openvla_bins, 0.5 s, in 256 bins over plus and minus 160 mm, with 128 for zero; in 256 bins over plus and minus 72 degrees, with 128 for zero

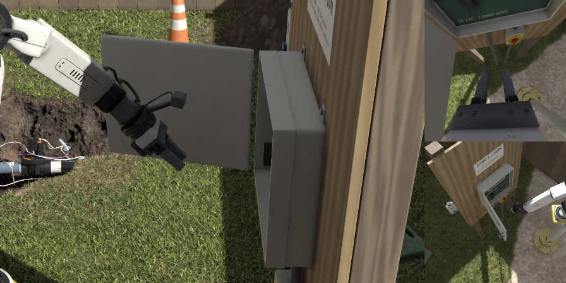R -64 34 1360, 68 65 34, -4 50 -86, 25. Camera 1822, 1 -86 -50

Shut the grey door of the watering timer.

52 88 170 128 132 132 94
